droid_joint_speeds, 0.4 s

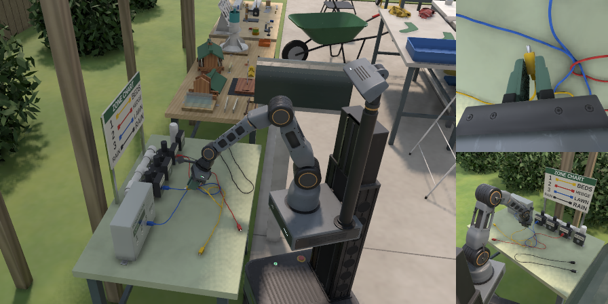R joints 19 19 115 21 21 -34, 529 -135 914, 46 -2 -89, -5 -100 0, 13. Torso joints 439. Base. Camera 755 1289 2061, -22 -80 -56, -97 25 2

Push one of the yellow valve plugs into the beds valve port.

[0.38, 0.12, -0.11, -0.29, -0.07, 0.50, 1.00, 0.000, 0.000, 0.000, 0.000]
